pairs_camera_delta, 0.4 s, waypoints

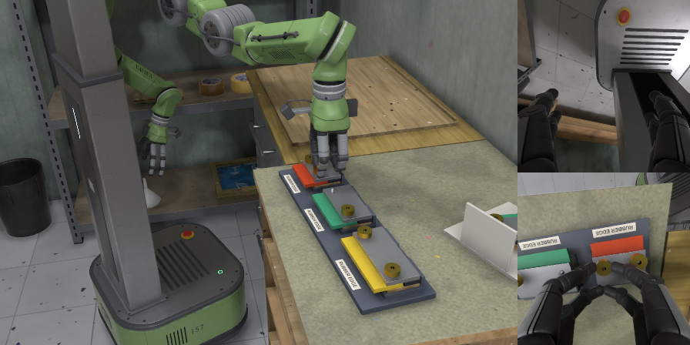R 136 -13 1084, 5 86 51, -12 -50 86, 18, tips 19 -16 147, 18 17 147, -18 6 143, -18 -7 143. L -381 -28 1901, -31 91 27, 53 41 -75, 126, tips 18 74 147, 18 -74 147, -18 -74 147, -18 74 147. Base. Camera 1465, -5 -86 -50

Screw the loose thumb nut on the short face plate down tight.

R: position x=-6 y=+8 z=-13 rotation rx=+2.7 ry=+44.6 rz=+26.1 grip=-15 thumb thumb_x=+0 thumb_y=+10 thumb_z=-4 index index_x=+0 index_y=-15 index_z=-6 middle middle_x=+0 middle_y=-4 middle_z=-2 ring ring_x=+0 ring_y=+4 ring_z=-2 | L: position x=+0 y=+0 z=+0 rotation rx=+0.2 ry=+0.4 rz=-0.7 | base forward=+0 left=+0 turn_left=+0.0
